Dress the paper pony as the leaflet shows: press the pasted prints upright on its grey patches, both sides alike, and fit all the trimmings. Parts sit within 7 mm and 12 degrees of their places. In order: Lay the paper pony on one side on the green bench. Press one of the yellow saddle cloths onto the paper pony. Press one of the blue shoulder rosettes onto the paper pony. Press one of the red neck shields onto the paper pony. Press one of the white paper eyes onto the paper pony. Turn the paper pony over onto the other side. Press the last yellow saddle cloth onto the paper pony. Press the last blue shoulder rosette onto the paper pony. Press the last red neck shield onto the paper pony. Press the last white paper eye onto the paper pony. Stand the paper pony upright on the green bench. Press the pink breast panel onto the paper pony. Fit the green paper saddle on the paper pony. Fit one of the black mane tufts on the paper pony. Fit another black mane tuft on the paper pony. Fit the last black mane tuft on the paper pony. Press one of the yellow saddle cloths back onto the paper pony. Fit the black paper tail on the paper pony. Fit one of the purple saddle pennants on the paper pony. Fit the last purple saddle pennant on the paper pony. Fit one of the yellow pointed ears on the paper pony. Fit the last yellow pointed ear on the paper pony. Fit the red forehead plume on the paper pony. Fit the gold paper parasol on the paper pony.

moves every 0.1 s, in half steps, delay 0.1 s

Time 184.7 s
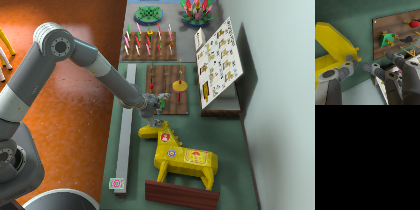C551 R493785474544584532515458589011t500461676i530560680m500496667r470595677e412644436

Rt500501498r500502499
Rt500497499i500499499r500502499
Rt500495499
Rt500493500i500499499
Rt500492501i500498500
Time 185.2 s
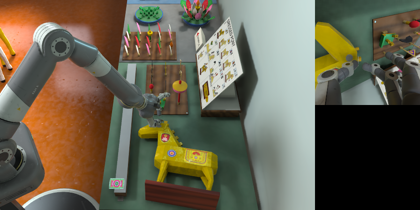C551 R493785474544584532515458589012t500460675i530558679m500496667r470597676e412644436

Rt500495501i500498500
Rt500499501i500498500
Rt500503501
Rt500503501i500498499
Rt500504501
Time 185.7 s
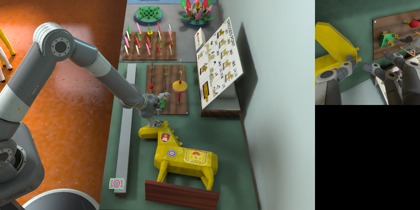C551 R493785474544584532515458589016t500457676i530556679m500496667r470597676e412644436

Rt500505501
Rt500505500i500498499
Rt500504499
Rt500501498i500499500
Rt500497498
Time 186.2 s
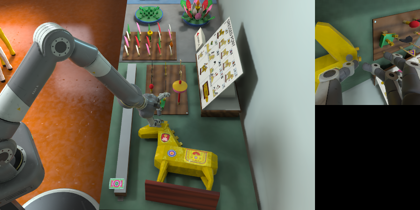C551 R493785474544584532515458589010t500462676i530552678m500496667r470597676e412644436

hold
Rt500495499
Rt500495500
Rt500496501
Rt500500502
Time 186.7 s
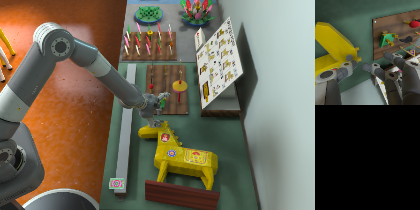C551 R493785474544584532515458589015t500457675i530553678m500496667r470597676e412644436

Rt500502502
hold
Rt500504501
Rt500505500
Rt500505499
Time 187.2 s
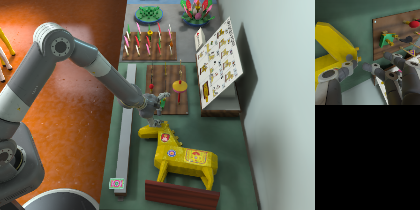C551 R493785474544584532515458589013t500459677i530553678m500496667r470597676e412644436

Rt500502498
Rt500498498
hold
Rt500495499
Rt500494500
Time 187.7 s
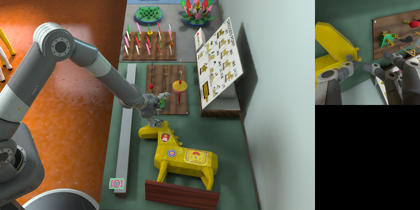C551 R493785474544584532515458589012t500460675i530553678m500496667r470597676e412644436

Rt500495501
Rt500499501
Rt500502502
hold
Rt500503501
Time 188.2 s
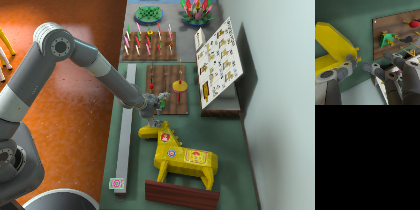C551 R493785474544584532515458589016t500457676i530553678m500496667r470597676e412644436

Rt500505500
Rt500505499
R500502498500502500500t500505499
R500506496500504500500t500502498
R500508494498506500500t500498498
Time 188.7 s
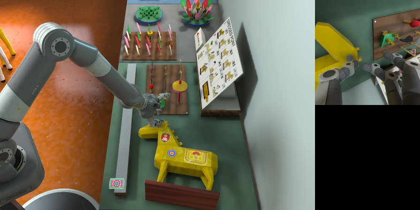C551 R493786473544584532516458589010t500463676i530553678m500496667r470597676e412644436

R500506494t500496499
R500504496500502500500t500493500
R500506496t500493501
R498506496t500495501
R496506494t500499501
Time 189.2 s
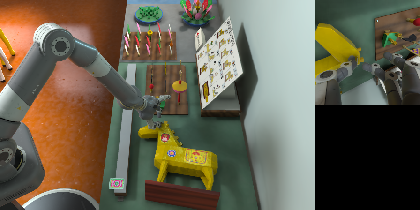C551 R493787472545584530518458589016t500457675i530553678m500496667r470597676e411645438

R496504492t500502502
R498504492498502500500t500502502
R498506494494502502500t500502502
R498506496492500504500
R498506498492500504500t500497500
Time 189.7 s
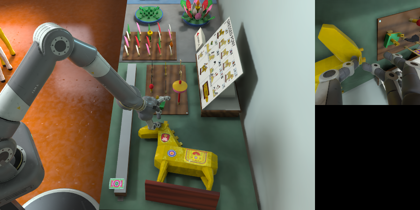C551 R493788471545585527519461590010t500463676i530553678m500496667r470597676e411646438

R500506498490500504500t500494499
R498506500488500503500t500496499
R500506498488500503500t500495499
R500506498488500503500t500493500
R500506498486502505500t500491501
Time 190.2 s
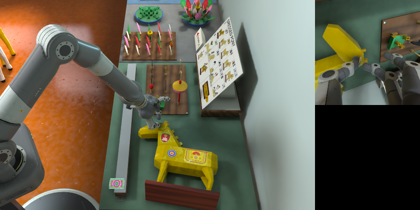C551 R493789471542589519519471594010t500463675i530553678m500496667r470597676e415645434

R500506498486502505500e532504467
R500506496488500503500
R502506496488500503500
R500508498486502505500t500496501
R502508498486500505500t500497501
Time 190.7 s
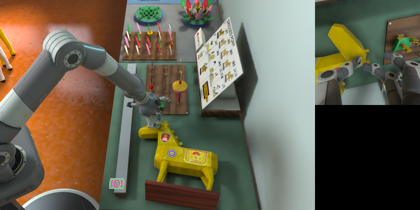C551 R493790470539592507521484597014t500459675i530553678m500496667r470597676e421646428

R500508498488500503500t500499502
R500508498488500503500t500501502
R500508498488500505500t500501502
R500508498488502505500t500500501
R500508498488502503500t500497500
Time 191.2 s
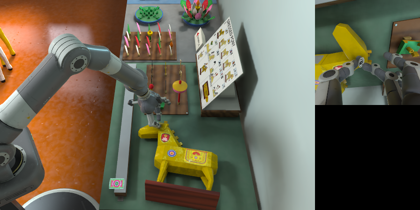C551 R493791470535594495521497598010t500462676i530553678m500496667r470597676e425650428

R500510498486500503500t500494500
R500510498486500503500t500495499
R500508498488500503500t500495499
R498508498488500503500t500494499
R500506500488500503500t500497500
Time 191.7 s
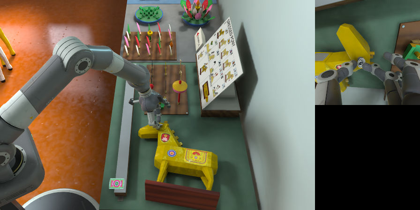C551 R493793469532593483521510597014t500458675i530553678m500496667r470597676e426655431

R500504500488500503500t500501500
R500502500488500503500
R500502500490500504500
R500502502
Rt500501500
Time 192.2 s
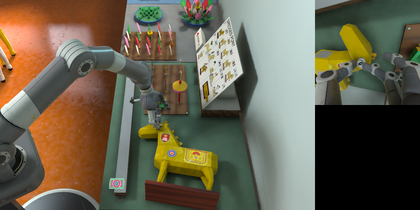C551 R493794469529592474521521596015t500458675i530553678m500496667r470597676e426660435

hold
hold
R500502498494500500500
R500504498490500502500
R500504500490500504500
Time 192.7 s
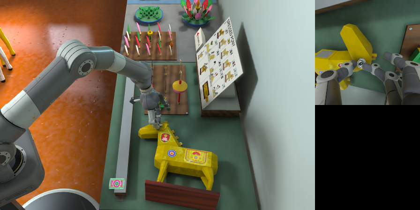C551 R492794469529591471520524595014t500458675i530553678m500496667r470597676e426661436

R502504500490500504500
R500504498488502503500
R500504500488502503500
R500504500490500502500
R500504500492500502500
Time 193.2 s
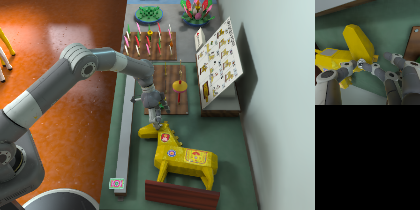C551 R493795469525589461520534592014t500458675i530553678m500496667r470597676e426668439

R498504502492500504500
R498506502490500504500t500501501
R500506500492500502500t500502501m500501501
R502506500494500502500t500503501
Rt500504501m500502502
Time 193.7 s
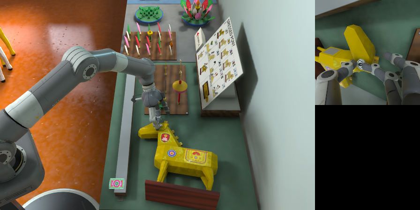C551 R492796469523586455519541589014t500458676i530553678m500495666r470597676e425674443

R500504498t500505500m500503502
Rt500501499
Rt500499499m500505503
hold
Rt500498500
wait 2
R500492500
R502482500500498500500
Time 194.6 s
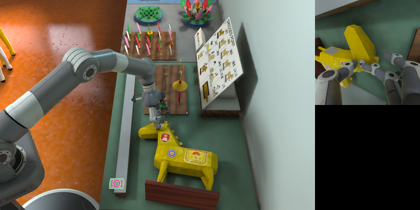C551 R492796469523586454519542589012t500460676i530553678m500495666r470597676e425675443

R510478502504496498500m500501501
R514478503510494496500m500498499
R518480503514492497500
R518482501514492499500m500498499
R514484501512492499500e513470471
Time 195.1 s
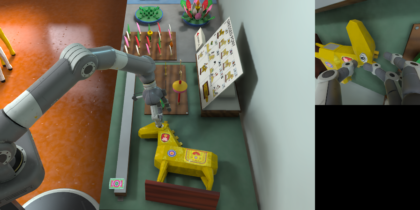C551 R495791470527588461516536592014t500460676i530553678m500497668r470597676e425668440

R510486502510494498500e509474476
R506492500
hold
hold
hold
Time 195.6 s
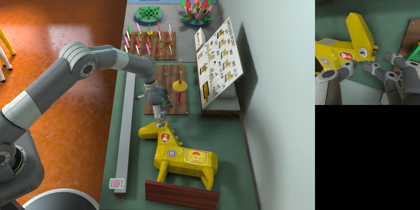C551 R498788470529590468512530595013t500460676i530553678m500497668r470597676e427663435

Rt500504500i500531499m500522511r500528481
Rt500512500i500572479
Rt500512500m500518508
Rt500512500
Rt500505500m500501500r500502498
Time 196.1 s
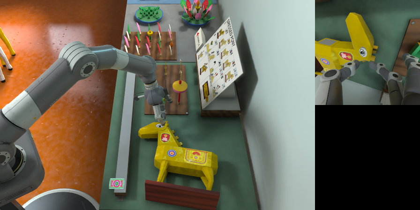C551 R498788470529590468512530595025t500468676i530614666m500516678r470623659e427663435

Rt500502499i500501498m500496498r500498501
Rt500503500i500501499m500501500r500500499
Rt500505500r500501499
hold
Rt500501500m500501500
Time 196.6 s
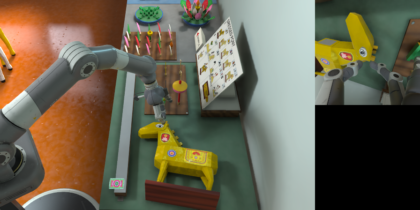C551 R498788470529590468512530595019t500475676i530625657m500517678r470624657e427663435

Rt500502499i500498502m500495498r500498502
Rt500502500i500499500m500501500r500500501
R500500498t500503499i500499501m500497499r500499501
R502500490t500505498i500497503m500494498r500494505
R505500482t500507498i500494505m500490497r500493506
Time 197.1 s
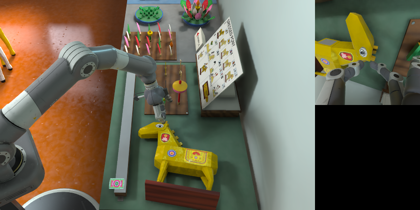C551 R498788470529590468512530595014t500479675i530622660m500516677r470624657e427663435

R505500478t500500501i500503497m500504502r500502498
R505500480r500505496
R505500482
R505500482
R503500488m500501500
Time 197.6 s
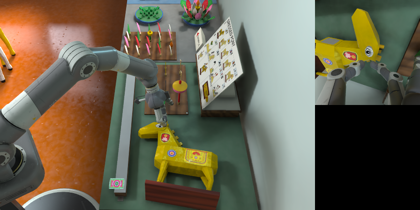C551 R499789465529590468512530595014t500480676i530624657m500518678r470625657e428661433

Rt500499500
R500504500
R500508500
R500512498
R500510500
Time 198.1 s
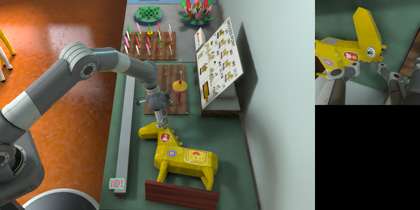C551 R499790464529590468512530595016t500479676i530625657m500518678r470625657e428661433

R500510500
R500510498
hold
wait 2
R496504496
R494504494m500502501
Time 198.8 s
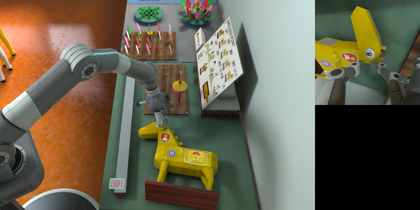C551 R499791464529590468512530595015t500479676i530625657m500518678r470625657e429663433

R492504494
R492504494
R492504494
R492504494
R494504494
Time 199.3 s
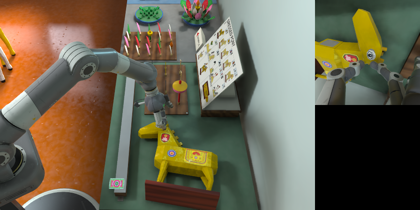C551 R498791463529590468512529595015t500479676i530625657m500518678r470625657e428661433

R494504496m500503501
R494504496
R494504496
R494504496
R494504496m500503502
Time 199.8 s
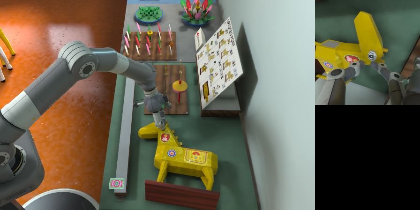C551 R497791462529590468512529595015t500479676i530625657m500518678r470625657e428660433

hold
R494504496
R494504496
R494504496
hold
